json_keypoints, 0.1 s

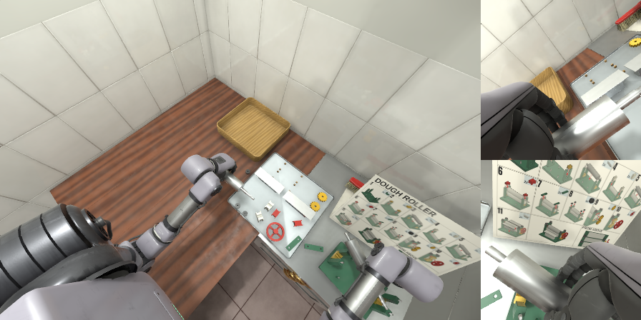R 481 -299 182, -36 19 -91, 80 -44 -41, 37, tips 16 22 124, 23 73 125, 5 73 126, -12 43 56, -28 40 51. L 389 289 217, 0 0 -100, -100 0 0, 37, tips 15 -16 124, 22 -68 126, 5 -68 126, -12 -43 55, -28 -40 51. Base. Head 43 63. Camera 206 43 939, 33 31 -89, 68 -73 0
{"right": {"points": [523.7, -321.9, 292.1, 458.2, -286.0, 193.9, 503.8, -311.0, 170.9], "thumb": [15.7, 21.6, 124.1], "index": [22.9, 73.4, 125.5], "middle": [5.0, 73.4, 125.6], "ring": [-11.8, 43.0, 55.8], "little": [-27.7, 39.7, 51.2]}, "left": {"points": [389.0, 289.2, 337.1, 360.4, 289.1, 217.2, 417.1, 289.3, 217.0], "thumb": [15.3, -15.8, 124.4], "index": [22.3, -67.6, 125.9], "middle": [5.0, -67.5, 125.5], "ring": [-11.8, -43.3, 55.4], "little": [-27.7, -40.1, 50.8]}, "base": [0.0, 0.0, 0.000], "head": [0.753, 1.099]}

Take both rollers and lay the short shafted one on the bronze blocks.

{"right": {"points": [524.2, -333.1, 295.1, 461.8, -306.3, 194.0, 497.3, -321.5, 176.8], "thumb": [21.7, 68.7, 102.0], "index": [20.9, 46.4, 117.0], "middle": [5.0, 47.6, 114.9], "ring": [-11.7, 43.1, 55.8], "little": [-27.4, 39.8, 51.1]}, "left": {"points": [390.1, 289.1, 340.0, 368.9, 289.1, 220.0, 410.6, 289.3, 219.9], "thumb": [22.1, -66.9, 102.4], "index": [20.3, -39.3, 114.5], "middle": [5.0, -43.6, 113.5], "ring": [-11.6, -42.5, 55.8], "little": [-27.4, -39.7, 51.0]}, "base": [-0.1, 0.1, 0.000]}
